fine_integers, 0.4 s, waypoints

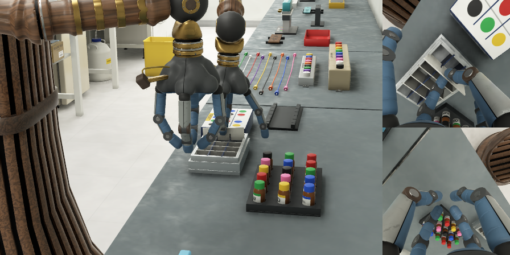R 488 -469 193, 0 0 -100, 0 100 0, 29, tips 0 -24 179, 24 0 179, 0 24 178, -24 0 178. L 514 -22 74, -7 -3 -100, 8 100 -3, 0, tips 0 8 178, 116 0 177, -1 -8 178, -115 0 177. Camera 676 -1697 625, -14 94 -31, 99 14 -2
48757,-46949,19320,5,-31395,-31,2879,0,-2430,17889,2409,2,17851,2,2409,17849,-2410,3,17849,51383,-2213,7412,-1218,-30711,468,0,0,809,17776,11613,2,17674,-63,-780,17816,-11544,0,17699

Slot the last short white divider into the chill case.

48742,-46982,19314,-1,-31405,-28,2864,0,-2426,17893,2447,2,17868,2,2447,17866,-2448,3,17866,51653,-2215,5449,-1191,-30391,463,0,0,-1244,16323,11642,2,17658,-38,2340,15427,-11615,1,17691
